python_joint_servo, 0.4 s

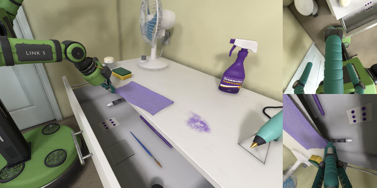R joints 78 102 -88 115 85 -46 95, 436 -455 208, 55 10 -83, -82 -14 -56, 2. L joints 138 -10 -109 33 140 -115 47, 452 -30 561, 0 0 -100, 0 -100 0, 102. Torso joints 595. Camera 240 -963 515, 49 70 -52, 83 -56 3
right.servo_j([1.357, 1.778, -1.534, 2.013, 1.490, -0.805, 1.655])
right.gripper.move(0.002)
left.servo_j([2.415, -0.179, -1.909, 0.576, 2.441, -2.012, 0.813])
left.gripper.move(0.102)
torso.move(0.595)

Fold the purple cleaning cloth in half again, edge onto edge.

right.servo_j([1.406, 1.782, -1.418, 1.934, 1.615, -0.958, 1.545])
right.gripper.move(0.028)
left.servo_j([2.411, -0.186, -1.910, 0.563, 2.439, -2.016, 0.808])
